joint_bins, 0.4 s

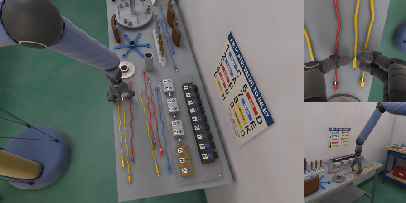R joints 12 101 -74 98 -27 3 -13, 272 -855 13, 2 1 -100, -26 97 0, 20, tips 0 -22 158, 15 20 160, -15 20 160. Torso joints 900. Base. Camera -268 -1114 1041, 47 6 -88, 11 -99 -1

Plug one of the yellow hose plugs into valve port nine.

127 125 128 125 129 127 127 71 128 117 130 128 138 128 128 138 128 128 128 128 128
